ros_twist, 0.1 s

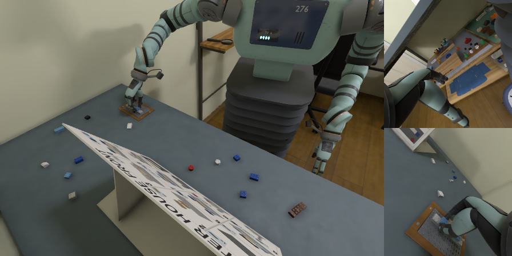R 297 -479 826, 0 0 -100, 96 -29 0, 4, tips 13 29 104, 13 52 105, 5 38 53. L 174 250 641, 0 0 -100, -100 0 0, 81, tips 13 10 103, 18 -89 104, 3 -90 105. Base. Camera 777 -3 1286, -66 -31 -68, -40 92 -4

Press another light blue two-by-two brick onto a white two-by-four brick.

right_twist: {linear: {x: 0.025, y: 0.002, z: 0.000}, angular: {x: 0.00, y: 0.00, z: 0.00}}
right_gripper: {position: 0.000}
right_thumb: {thumb_x: 0.012, thumb_y: 0.095, thumb_z: -0.051}
right_index: {index_x: 0.027, index_y: -0.091, index_z: -0.058}
right_middle: {middle_x: 0.000, middle_y: -0.010, middle_z: 0.011}
left_twist: {linear: {x: 0.000, y: 0.000, z: 0.000}, angular: {x: 0.00, y: 0.00, z: 0.00}}
left_gripper: {position: 0.081}
left_thumb: {thumb_x: 0.000, thumb_y: 0.000, thumb_z: 0.000}
left_index: {index_x: 0.000, index_y: 0.000, index_z: 0.000}
left_middle: {middle_x: 0.000, middle_y: 0.000, middle_z: 0.000}
cmd_vel: {linear: {x: 0.000, y: 0.000}, angular: {z: 0.00}}
